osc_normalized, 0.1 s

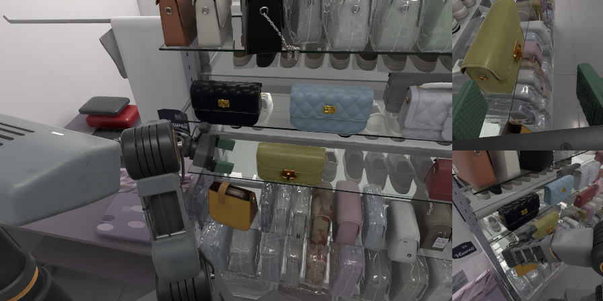R 321 -277 170, -53 -79 -32, -83 56 -1, 94. Camera -305 42 781, 69 -34 -64, -51 -86 -9

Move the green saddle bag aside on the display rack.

[0.040, -0.018, -0.051, -0.071, 0.045, 0.066, -1.00]
